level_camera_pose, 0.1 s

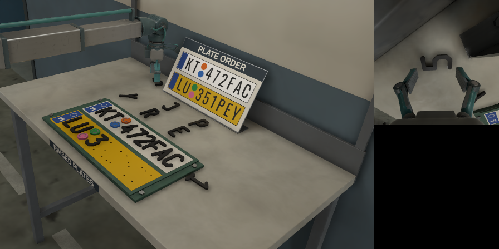R -88 687 1549, 0 100 0, 24 0 -97, 83. Camera 710, 4 51 86, 100 -7 0
R478672637500600500524500403083

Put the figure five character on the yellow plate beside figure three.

R478676637500600500526500403083
